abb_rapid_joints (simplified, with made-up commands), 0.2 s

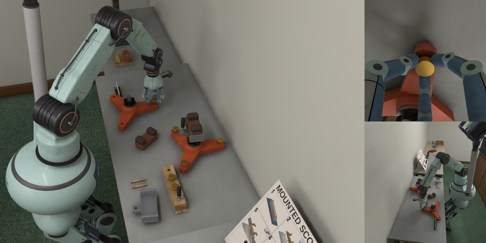R joints -40 44 95 -8 36 152, 391 352 56, 0 0 -100, -27 -96 0, 22, tips 0 -19 146, 16 9 146, -17 9 146. Torso joints 284. Base. Camera 97 -1091 1237, 21 71 -67, 96 -28 1
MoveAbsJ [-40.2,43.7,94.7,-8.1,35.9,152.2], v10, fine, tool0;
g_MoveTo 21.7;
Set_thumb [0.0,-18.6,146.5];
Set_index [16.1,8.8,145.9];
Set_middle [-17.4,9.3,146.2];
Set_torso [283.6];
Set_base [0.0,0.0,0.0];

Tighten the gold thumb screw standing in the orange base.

MoveAbsJ [-40.2,43.7,94.8,-8.2,35.9,166.6], v10, fine, tool0;
g_MoveTo 23.1;
Set_thumb [0.0,-20.6,146.5];
Set_index [18.1,9.8,146.0];
Set_middle [-18.9,9.9,146.2];
